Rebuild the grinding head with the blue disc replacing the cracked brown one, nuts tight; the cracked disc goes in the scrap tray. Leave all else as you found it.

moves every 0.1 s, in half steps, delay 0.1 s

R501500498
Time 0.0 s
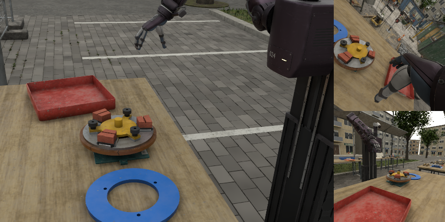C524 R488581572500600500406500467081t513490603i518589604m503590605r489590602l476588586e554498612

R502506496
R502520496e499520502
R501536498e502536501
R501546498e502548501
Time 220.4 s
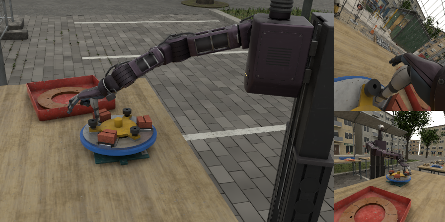C524 R435628519476597504404476516081t509492604i520589604m506590605r492534556l483532550e512580565

R485500456t508508503
R471500467t515506503
R463498481t521507505
R468500498t526511508
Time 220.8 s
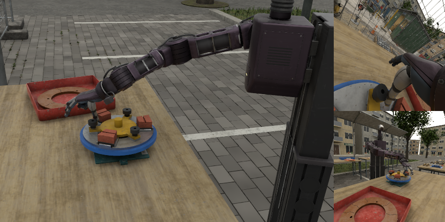C524 R433628514476597504404476515081t491491598i520589604m506590605r492534556l483532550e512581558

R477500516t529512508
R497502525t531510507
R518502528t522500501
R535498520t500491498e502498549
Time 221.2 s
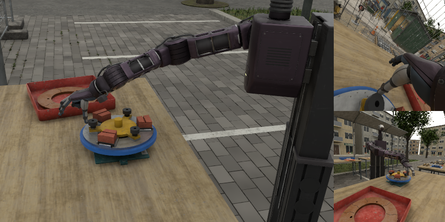C524 R429629517476597504404476514076t517501606i520589604m506590605r492534556l483532550e511580558

R540498503t494488497
R534498478t489479495
R525500456t492475494
R505498447t498480494
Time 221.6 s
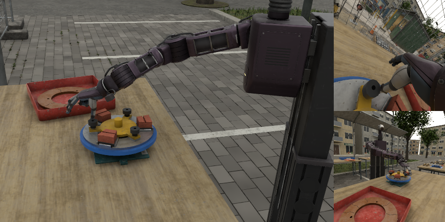C524 R435629520475597504404475515076t512501606i520589604m506590605r492534556l483532550e512580566

R485500451t503488496
R471500473t506494498
R464500497t506499500
R471500520t504502501
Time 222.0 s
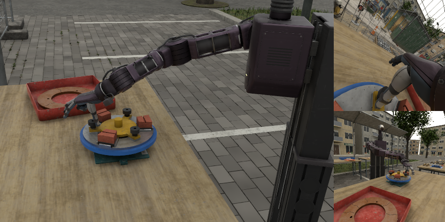C524 R433629511476597504404475515081t510480599i520589604m506590605r492534556l483532550e512581556

R483500536t502508504
R501500547t497512505
R516500547t494514506
R530502536t487513506e502498558
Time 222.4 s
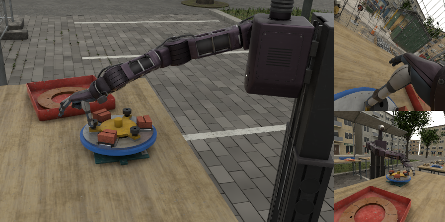C524 R429628515476597503404475516081t529479598i520589604m506590605r492534556l483532550e511580557

R534504522t478510505
R530504503t472506504
R520504485t468500502
R503504475t471498500
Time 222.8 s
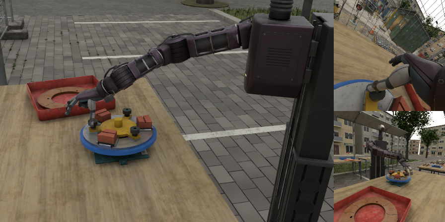C524 R435628516475597503405475517081t535495603i520589604m506590605r492534556l483532550e512580563

R485504475t476501499
R469504486t479504498
R464502501t484507499
R469500525t489512502
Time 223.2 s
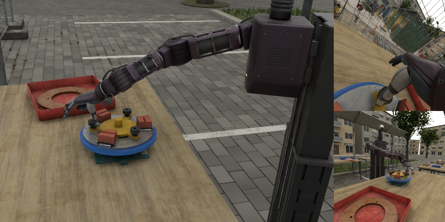C524 R433629511476597503404476516081t507483600i520589604m506590605r492534556l483532550e512581556

R477500545t490516504
R494502557t488519504
R513502559t483519504
R528504548t476516502e501500564
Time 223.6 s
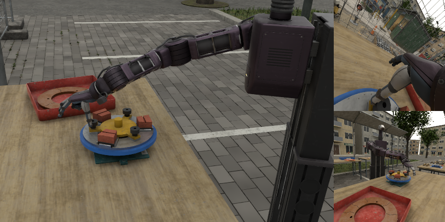C524 R429628513476597503404476516081t522486602i520589604m506590605r492534556l483532550e511580556

R534506531t472510501
R531506510t463502498
R524506491t460492495
R509506480t460483493
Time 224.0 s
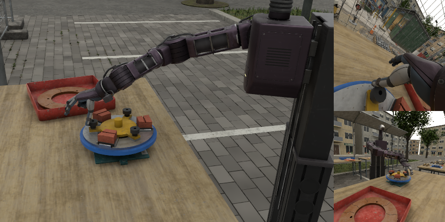C524 R434628515475597502405475518066t531511606i520589604m506590605r492534556l483532550e512580563

R493506481t463476491
R481506493t468471489
R473506510t474471487
R479506532t479473485
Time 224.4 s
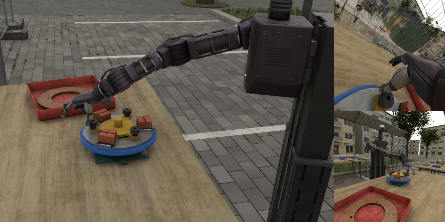C524 R432628510475597503405475517072t510505606i520589604m506590605r492534556l483532550e512580555

R488504550t481478485
R506502558t480482486
R524498557t474486486
R542490537t474482485e500494566
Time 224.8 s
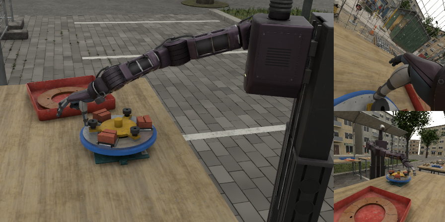C524 R428628515475597503405475517081t515494605i520589604m506590605r492534556l483532550e512580557

R547478504t501495498e497486540
R535480472t516508509e496482509
R523486460t519511511e496486489
R514492469t514509507
